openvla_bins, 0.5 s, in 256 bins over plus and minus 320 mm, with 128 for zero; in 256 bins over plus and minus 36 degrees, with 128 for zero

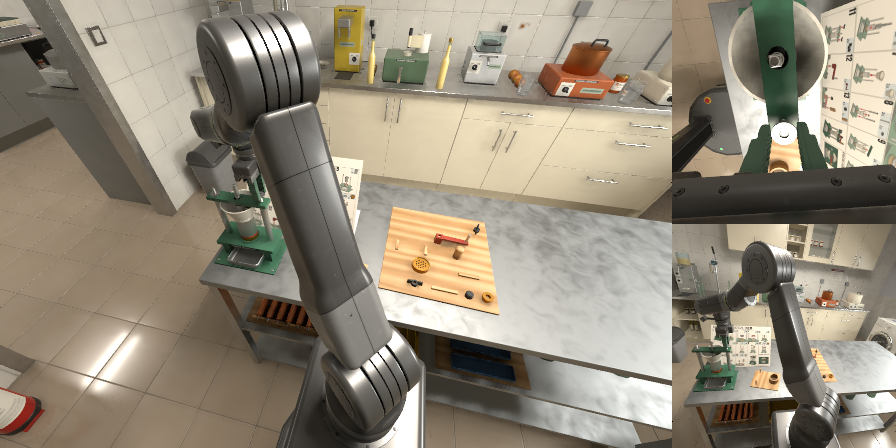R -219 -90 778, 1 71 70, 22 -69 69, 27. Base. Head 13 45. Camera 762, 0 -71 -71

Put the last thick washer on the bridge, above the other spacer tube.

128 131 131 128 128 128 54 128 128 128 128 128
